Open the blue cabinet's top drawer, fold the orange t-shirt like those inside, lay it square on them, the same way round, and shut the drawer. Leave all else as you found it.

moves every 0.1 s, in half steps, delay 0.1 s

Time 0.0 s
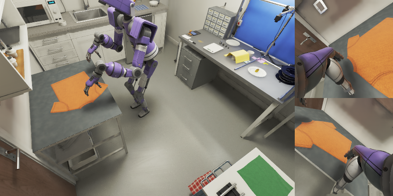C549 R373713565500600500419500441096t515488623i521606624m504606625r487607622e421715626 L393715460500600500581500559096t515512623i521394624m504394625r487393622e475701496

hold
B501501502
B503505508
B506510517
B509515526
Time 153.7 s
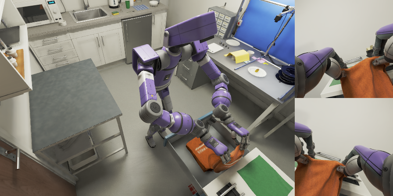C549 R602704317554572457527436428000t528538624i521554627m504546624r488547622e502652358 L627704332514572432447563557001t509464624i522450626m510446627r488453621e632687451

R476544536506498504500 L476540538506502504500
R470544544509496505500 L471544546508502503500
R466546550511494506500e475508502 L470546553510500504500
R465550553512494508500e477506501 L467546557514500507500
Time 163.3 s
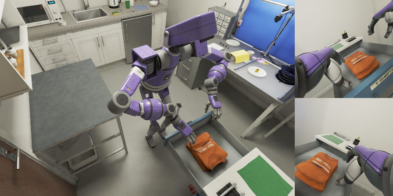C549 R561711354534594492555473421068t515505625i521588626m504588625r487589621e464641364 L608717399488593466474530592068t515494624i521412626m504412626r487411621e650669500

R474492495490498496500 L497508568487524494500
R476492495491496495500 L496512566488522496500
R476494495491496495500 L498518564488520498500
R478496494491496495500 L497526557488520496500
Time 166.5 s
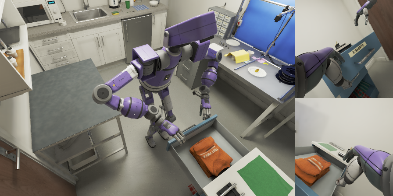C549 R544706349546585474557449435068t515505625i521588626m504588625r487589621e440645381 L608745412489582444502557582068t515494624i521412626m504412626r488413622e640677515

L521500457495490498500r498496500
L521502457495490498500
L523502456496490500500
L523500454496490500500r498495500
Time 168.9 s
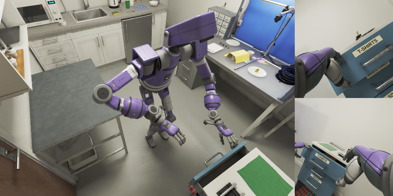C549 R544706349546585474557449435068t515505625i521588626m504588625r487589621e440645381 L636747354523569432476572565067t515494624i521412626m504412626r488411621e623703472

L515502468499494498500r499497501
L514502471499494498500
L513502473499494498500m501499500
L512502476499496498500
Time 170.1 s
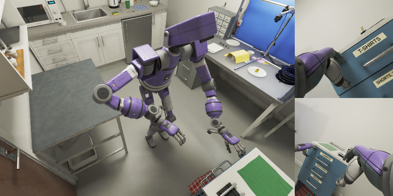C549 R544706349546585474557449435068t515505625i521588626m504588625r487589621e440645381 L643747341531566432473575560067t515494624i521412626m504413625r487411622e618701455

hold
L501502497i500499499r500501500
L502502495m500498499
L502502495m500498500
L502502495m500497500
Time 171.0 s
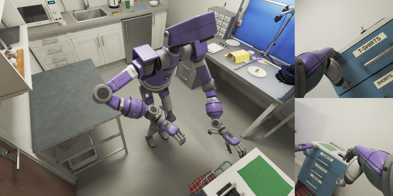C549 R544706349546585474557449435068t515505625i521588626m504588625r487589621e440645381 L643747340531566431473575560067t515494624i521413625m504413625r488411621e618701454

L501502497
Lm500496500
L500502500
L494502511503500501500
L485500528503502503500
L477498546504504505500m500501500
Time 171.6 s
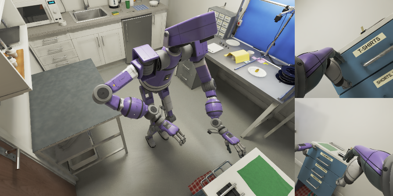C549 R544706349546585474557449435068t515505625i521588626m504588625r487589621e440645381 L642747341531566432472575560069t515494624i521411626m504409625r488411621e618701455

L475496555504504505500i500501500m500502500e517512569
L472494563505504507500e521506573
L472492570507506506500
L473486573507506506500m500501500
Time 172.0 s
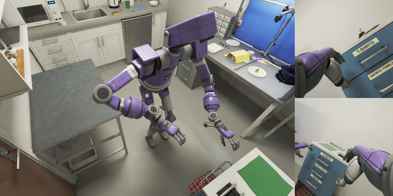C549 R544706349546585474557449435068t515505625i521588626m504588625r487589621e440645381 L637746354526570434471571564068t515494624i521412626m504411625r488411621e621704469

L474484575505506507500
L477482576506506509500
L479478577507506508500e537468571
L485476575507506506500e538460567
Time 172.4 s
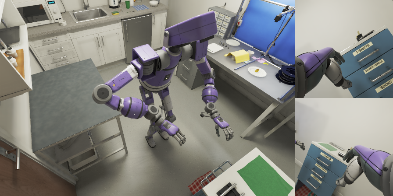C549 R544706349546585474557449435068t515505625i521588626m504588625r487589621e440645381 L631743371519575436470566569067t515494624i521412626m504412625r488411621e627701487

L487476570505504507500e533458560
L490474567505504507500
L493476559505504507500
L498478548504504505500
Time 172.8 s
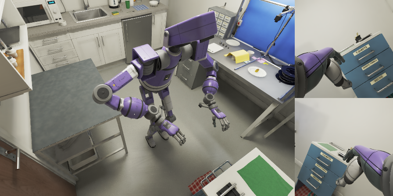C549 R544706349546585474557449435068t515505625i521588626m504588625r487589621e440645381 L628737386514578439470562572067t515494624i521412626m504412625r488411621e634692500

L497482536503504503500
L499490520
L500498506
hold
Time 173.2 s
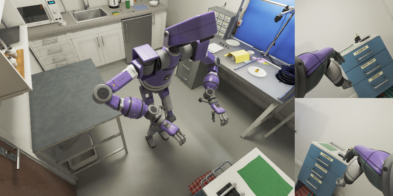C549 R544706349546585474557449435068t515505625i521588626m504588625r487589621e440645381 L627734393511579440470560574067t515494624i521412626m504412625r488411621e637686507

L500500500
hold
hold
hold
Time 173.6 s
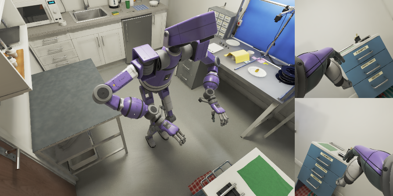C549 R544706349546585474557449435068t515505625i521588626m504588625r487589621e440645381 L627734393511579440470560574067t515494624i521412626m504412625r488411621e637686507

hold
hold
hold
hold
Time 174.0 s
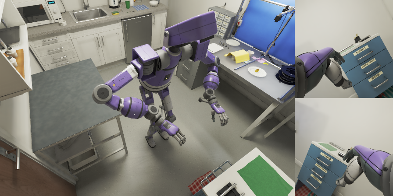C549 R544706349546585474557449435068t515505625i521588626m504588625r487589621e440645381 L627734393511579440470560574067t515494624i521412626m504412625r488411621e637686507

done
